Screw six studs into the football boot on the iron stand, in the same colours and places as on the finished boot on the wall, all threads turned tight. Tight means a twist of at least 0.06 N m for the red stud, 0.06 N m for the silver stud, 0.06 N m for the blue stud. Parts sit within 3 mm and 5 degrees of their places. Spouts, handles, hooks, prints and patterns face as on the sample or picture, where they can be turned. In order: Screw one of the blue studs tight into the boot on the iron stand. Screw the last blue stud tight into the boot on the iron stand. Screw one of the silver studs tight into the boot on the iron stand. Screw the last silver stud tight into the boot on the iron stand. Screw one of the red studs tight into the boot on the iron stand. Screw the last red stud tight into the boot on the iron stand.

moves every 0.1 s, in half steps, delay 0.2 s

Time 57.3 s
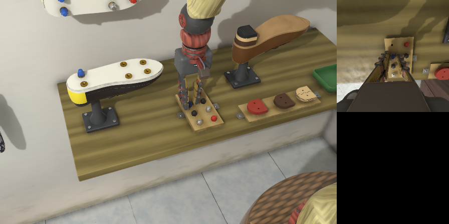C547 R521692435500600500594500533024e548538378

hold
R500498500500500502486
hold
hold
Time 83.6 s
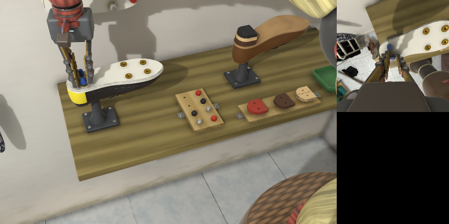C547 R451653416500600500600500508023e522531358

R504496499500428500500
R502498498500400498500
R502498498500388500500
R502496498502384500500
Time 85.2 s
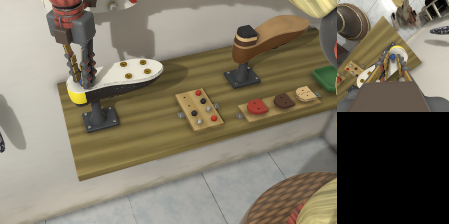C547 R451653416501600499401501515023e522531358

R504494499
R504496499
hold
R502498498500500500489
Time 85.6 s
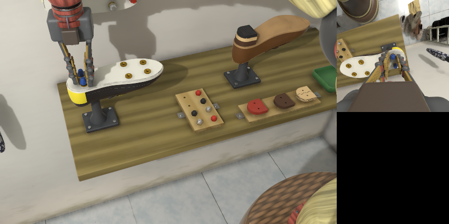C547 R451653416501600500401501487023e522531358

R502496498
hold
hold
hold
hold
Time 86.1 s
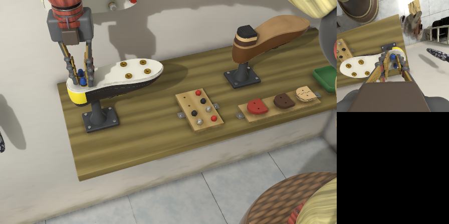C547 R451653416501600500401501487022e522531358

hold
hold
R504496499500504502496
R504496499500534502500
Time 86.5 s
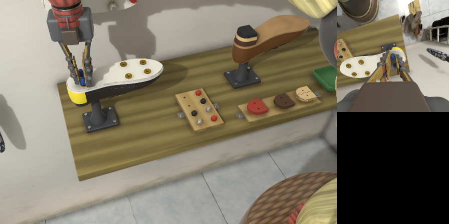C547 R451653416501600500401501487015e522531358

R504496499500572500500
R504496499498600500500
R502496498498612500500
R502496498498616500500
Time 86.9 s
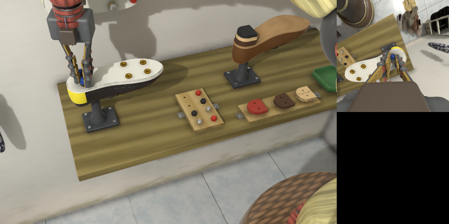C547 R451653416500600500402500520015e522531358

R502496498500618500500
R502496498500618500500
R502496498498618500500
R502496498498618502500
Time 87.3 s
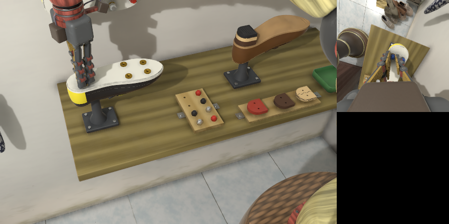C547 R451653416500600500448500585014e522531358

R502496498500618502500
R502496498500618500500
R502496498498618500500
R502496498498618502500
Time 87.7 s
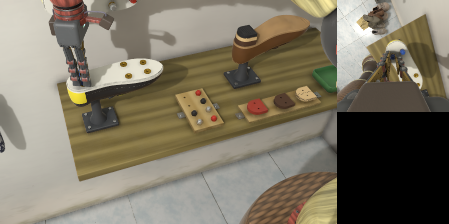C547 R452653416500600500528500596014e522530358

R502496498500618502500
R502496500500610502500
R502496500500598502500
R502496500500564502500
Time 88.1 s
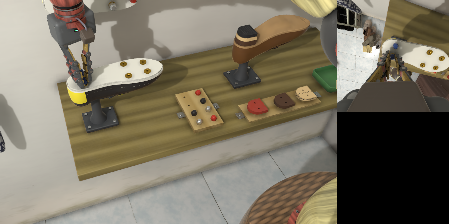C547 R452653416500600500590500544014e522530358

hold
hold
R502496500500500500500
hold
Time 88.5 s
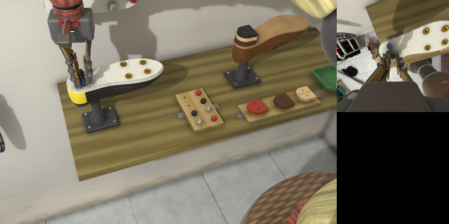C547 R452653416500600500600500508014e522530358

hold
R502496500502498502510
R502496500502498502508
hold
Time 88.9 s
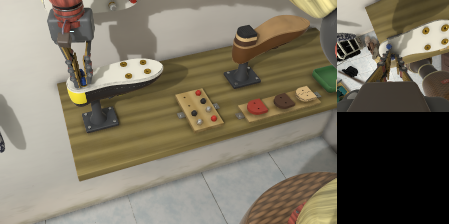C547 R452653416500600500600500508014e522530358

R502496500500500500500
hold
hold
R504496499500494500500
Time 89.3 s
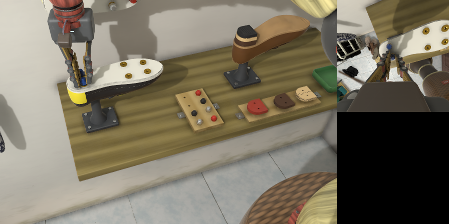C547 R451653416500600500600500508018e522530358

R505496497500464500500
R502496498502428500500
R502498498502402500500
R502496498500390500500
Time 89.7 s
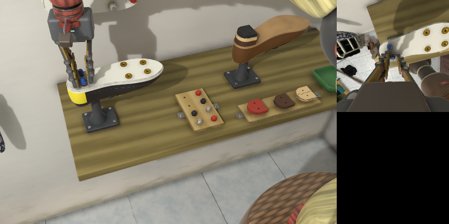C547 R451653416500600500599500517023e522530358

R504496499500384500500
R502496500500382500500
R504496499502382500500
R502496498502382500500
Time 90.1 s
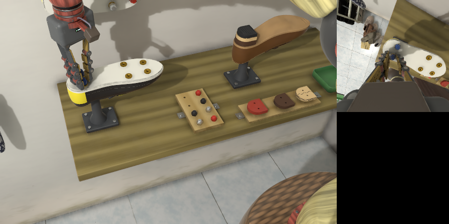C547 R451653416500600500552500585023e522530358

R502496498500380500500
R502496498500380500500
R504498501500382500500
R504496501502382500500
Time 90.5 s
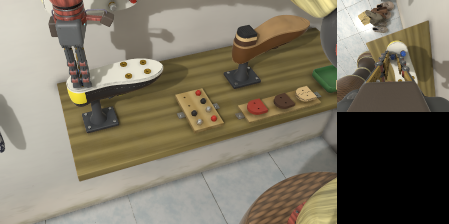C547 R451653416500600499472501596023e522531358

R502496498502382500500
R502494498502384500500
R502496498500390500500
R502496498500402500500
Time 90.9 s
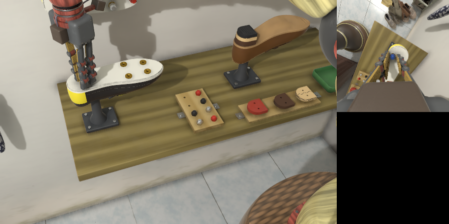C547 R451653416500600500415501553023e522531358

R502498498500436500500
hold
hold
R504496499500500502500
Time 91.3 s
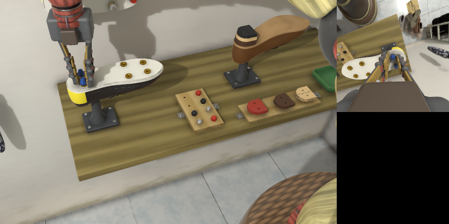C547 R451653416501600500401501490023e521531358

hold
hold
R502496498500500500489
hold
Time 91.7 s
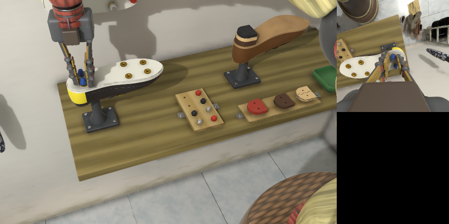C547 R451653416500600499401500487023e522531358

hold
hold
hold
hold
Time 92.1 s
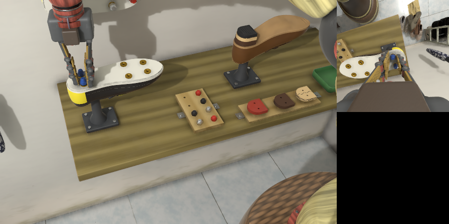C547 R451653416500600499401500487020e522531358

hold
hold
R504496499500504500496
R504496499500534500500
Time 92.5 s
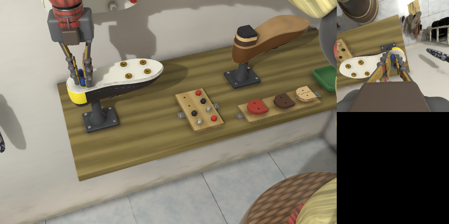C547 R451653416500600499401500487015e522531358

R504496499500572500500
R504496499500600500500
R504496499500612500500
R504496499498616500500
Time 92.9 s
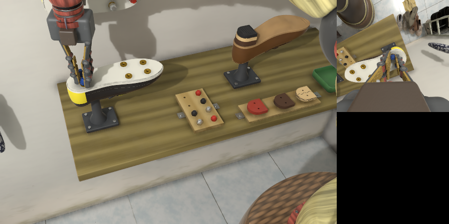C547 R451653416500600500401500511015e522531358

R504496499498618500500
R502496498498618500500
R502496498500618500500
R502496498500618500500
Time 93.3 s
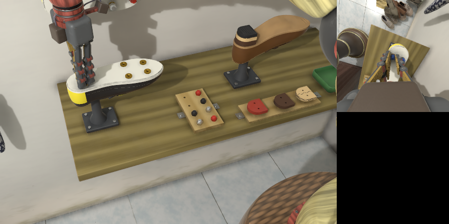C547 R451653416500600499439500579015e522531358

R502496498498618500500
R502496498498618502500
R502496498500618502500
R502496498500618502500
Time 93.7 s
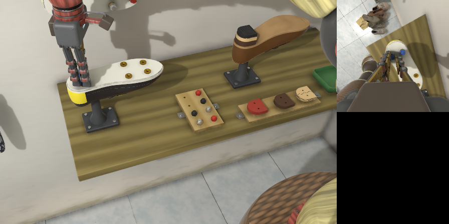C547 R451654416500600500518500598015e522531358

R502496498498618502500
R502496498498610502500
R502496498500598500500
R502496498500564500500
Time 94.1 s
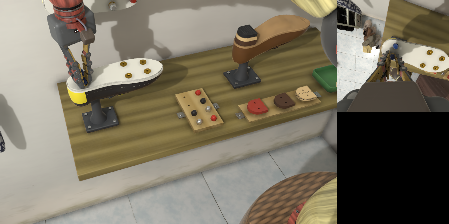C547 R452654416500600500585500553015e522530358

hold
hold
R502496500500500502500
hold
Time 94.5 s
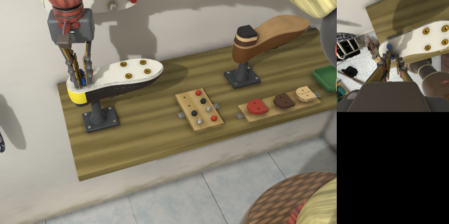C547 R452654416500600500600500508014e522531358

hold
R502496498500500500510
R502496498500500500508
hold
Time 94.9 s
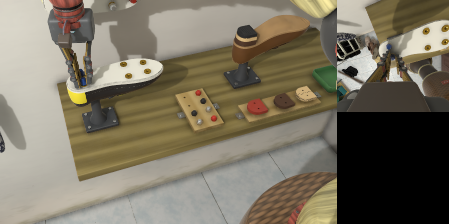C547 R452654416500600500600500508014e522531358

hold
hold
hold
R502496498502496500500
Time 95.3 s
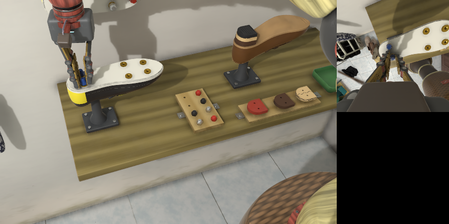C547 R451654416500600500600500508020e522531358

R502496498502466500500
R502496498500430500500
R504496501500402500500
R504496501500388500500
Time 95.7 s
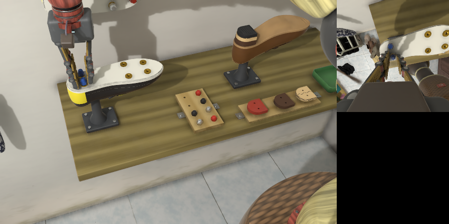C547 R451653416500600501597500524023e522530357

R504496499500382500500
R502496498500382500500
R502496498500382500500
R502496498502382500500
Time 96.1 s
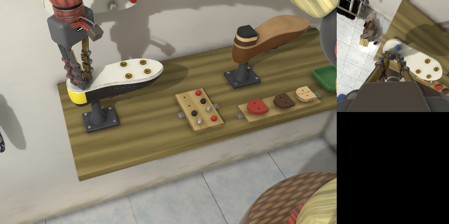C547 R451653416500600500552500585023e522530358

R504496499502382500500
R504496499500382500500
R502496498500382500500
R502498500500382500500
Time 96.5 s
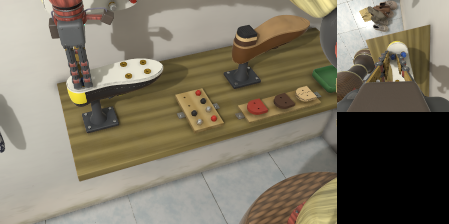C547 R451653416500600500472500596023e522530358

R502496500502382500500
R502496498502382500500
R502494498500388502500
R504496499500402500500
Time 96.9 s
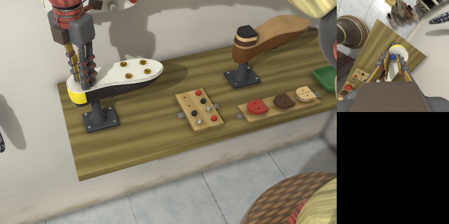C547 R451654416501600500410501544023e522531358

R504496501500436500500
hold
R502496498
hold
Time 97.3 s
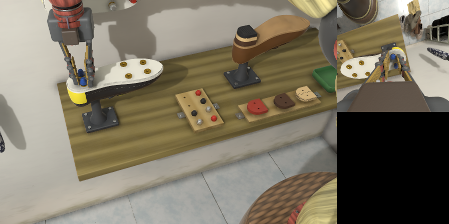C547 R451653416501600499401501487023e522531358

R502496498500500500489
hold
hold
hold
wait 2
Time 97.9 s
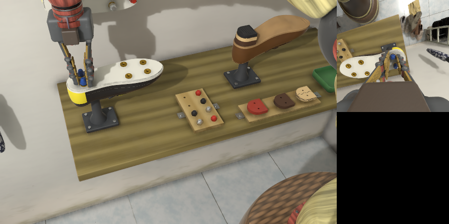C547 R451653416501600499401501487018e521531358

hold
R504496499502500502496
R504496499502504500500
R504496499500534500500
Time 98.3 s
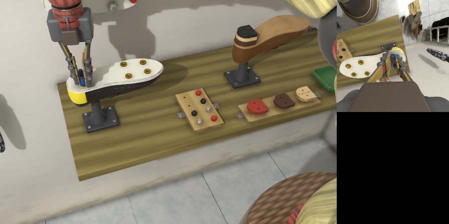C547 R451653416501600499401501487015e521531358

R504496499498572500500
R504496499498600500500
R504496499500612500500
R502496498500616500500
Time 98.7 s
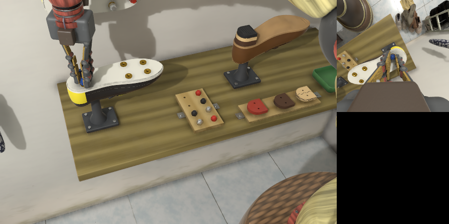C547 R451653416500600500402500520014e522531358

R502496498498618500500
R502496498498618500500
R502496498500618502500
R502496498500618502500
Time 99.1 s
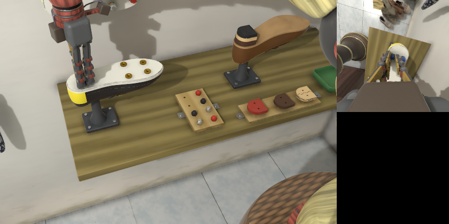C547 R451654416500600499457501590014e522531358

R502496498498618502500
R502496498498618500500
R502496498498618500500
R502496498500618500500
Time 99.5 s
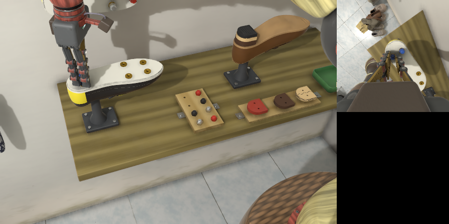C547 R452654416500600500538500593014e522531358

R502496498500618502500
R500496498500610502500
R500496498500598502500
R500496500500564502500
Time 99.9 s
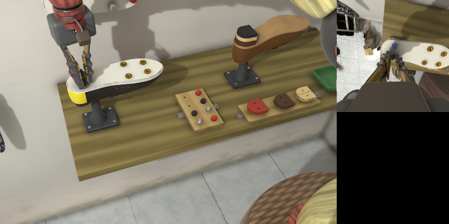C547 R452654416500600500590500544014e522531358

hold
hold
hold
R502496498500500500500
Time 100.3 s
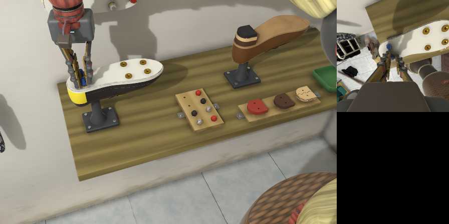C547 R452654416500600500600500508014e522531358

hold
hold
hold
R504496499500500500500
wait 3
R502496498500500500510
R502496498500500500508
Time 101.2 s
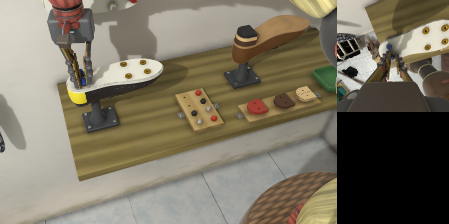C547 R452654416500600500600500508014e522530358

hold
hold
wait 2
R504496499500492500500
R502496500500458502500
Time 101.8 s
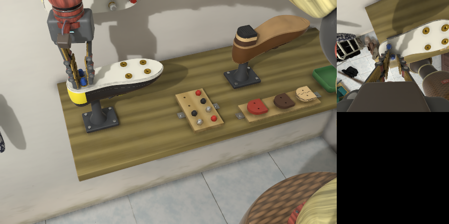C547 R451654416500600500600500508023e522531358

R502496500502422502500
R502496500502396500500
R502496498502386500500
R502496498500382500500
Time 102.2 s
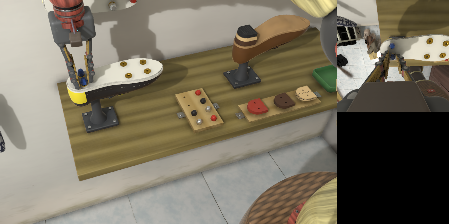C547 R451654416500600500590500543023e522530358

R502498498500382500500
R504498499500382500500
R504496499502382500500
R504494499502382500500
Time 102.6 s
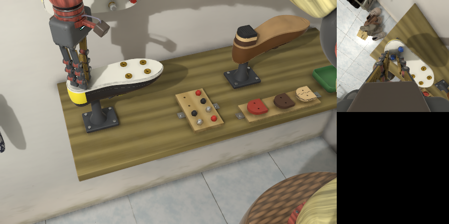C547 R451654416500600500529500596023e522531358

R502496498502382500500
R502498498500382500500
R502498500500384500500
R502496500502388500500
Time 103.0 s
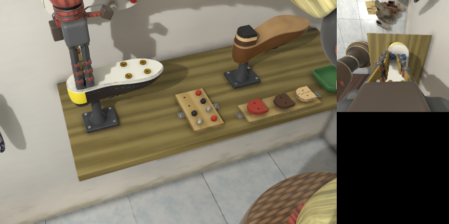C547 R451654416500600500449500586023e522530358

R502494498502400500500
R503494496500438500500
R504496499500476500500
hold
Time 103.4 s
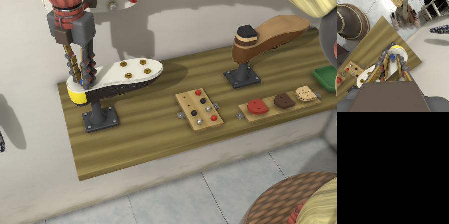C547 R451654416500600500404500529023e522531358

hold
R502496498500500500487
hold
hold
hold
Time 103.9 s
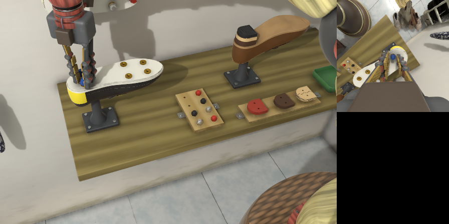C547 R451654416501600499403501525023e522531358

hold
hold
hold
hold
hold
